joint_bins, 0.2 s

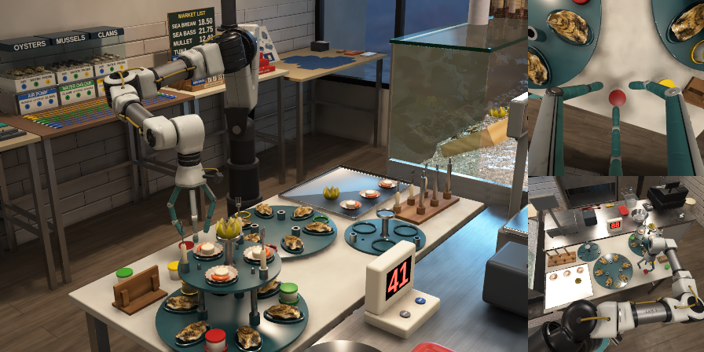R joints 102 134 -104 89 -98 83 -97, 56 -728 73, 0 0 -100, -61 -80 0, 58, tips 0 -35 199, 30 18 200, -31 18 200. Torso joints 480. Base. Camera 602 -2171 820, -22 91 -36, 97 23 -2

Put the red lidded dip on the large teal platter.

128 128 128 129 128 128 129 84 128 128 128 128 128 128 128 128 128 128 134 130 124
